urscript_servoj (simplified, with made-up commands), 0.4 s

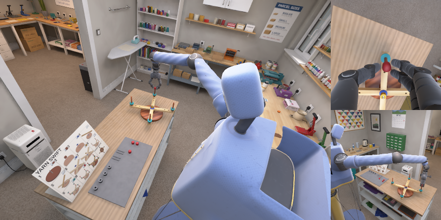R joints 103 37 -133 48 -72 29 -113, 943 -633 210, -3 -2 -100, -82 -57 4, 26, tips 0 -25 177, 15 23 178, -15 23 178. Torso joints 843. Base. Camera 89 475 1093, 40 -65 -65, -78 -61 13
servoj([1.8015, 0.6526, -2.3193, 0.8393, -1.2586, 0.5124, -1.9796])
rq_move(211)
set_thumb([0.000, -0.025, 0.177])
set_index([0.015, 0.023, 0.178])
set_middle([-0.015, 0.023, 0.178])
set_torso([0.843])
set_base([0.000, 0.000, 0.0000])

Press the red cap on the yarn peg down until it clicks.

servoj([1.8286, 0.6819, -2.3006, 0.8792, -1.2540, 0.4987, -1.9700])
rq_move(237)
set_thumb([0.000, -0.017, 0.177])
set_index([0.015, 0.016, 0.178])
set_middle([-0.015, 0.015, 0.178])
